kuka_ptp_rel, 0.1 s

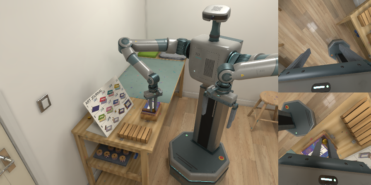R joints 100 39 -127 133 -107 63 -156, 427 -191 101, 1 0 -100, 95 -30 1, 24. L joints 141 53 -134 124 113 -75 56, 473 312 349, 0 0 -100, 0 -100 0, 128. Torso joints 771. Base. Camera 1237 648 1013, -53 -65 -55, -76 65 -4

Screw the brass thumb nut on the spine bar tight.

R: PTP_REL {A1 -0.58, A2 0.31, A3 0.70, A4 -0.08, A5 -0.03, A6 0.63, A7 5.43}
R: GRIP(15.1)
